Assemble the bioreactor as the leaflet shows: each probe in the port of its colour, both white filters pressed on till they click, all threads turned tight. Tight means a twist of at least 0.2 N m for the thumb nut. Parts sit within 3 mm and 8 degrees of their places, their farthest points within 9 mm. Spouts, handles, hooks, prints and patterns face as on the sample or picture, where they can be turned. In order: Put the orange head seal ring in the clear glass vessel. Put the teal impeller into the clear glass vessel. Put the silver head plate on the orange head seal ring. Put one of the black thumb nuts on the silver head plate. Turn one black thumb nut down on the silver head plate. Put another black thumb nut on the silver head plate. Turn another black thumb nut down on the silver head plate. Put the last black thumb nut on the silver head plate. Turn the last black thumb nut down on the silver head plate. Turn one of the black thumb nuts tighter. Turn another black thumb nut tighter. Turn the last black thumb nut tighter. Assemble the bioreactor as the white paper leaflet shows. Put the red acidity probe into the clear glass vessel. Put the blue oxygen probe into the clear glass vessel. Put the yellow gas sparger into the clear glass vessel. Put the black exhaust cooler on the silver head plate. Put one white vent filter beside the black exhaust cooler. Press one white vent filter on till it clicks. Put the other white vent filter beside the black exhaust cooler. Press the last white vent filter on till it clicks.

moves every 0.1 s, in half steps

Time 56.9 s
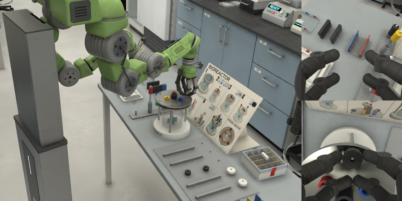C529 R543708647499600499564500423025t518481646i518522647m482509643r482493642e496646587 L495695693543575550576500435032t518524647i518476647m482475647r482524647e407676624

R510498491502390501500t500496500i500504500m500509502r500489502
R511500491500386500500m500511503r500488503
R512498496500386500500i500501500m500510503r500489504e509522503 Le502498501
R511498498500386500500i500499500m500507502r500493503
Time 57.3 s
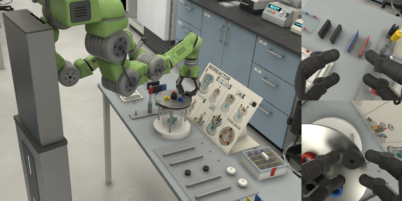C529 R546708646500600499600500493032t518477646i518525647m482519645r482481645e497650587 L495695693543575550576500435032t518524647i518476647m482475647r482524647e407676624

R511498499500384500500i500498500r500495501
R509498503500384500500
R509498505502384501500m500502501r500498500
R508500507502384501500
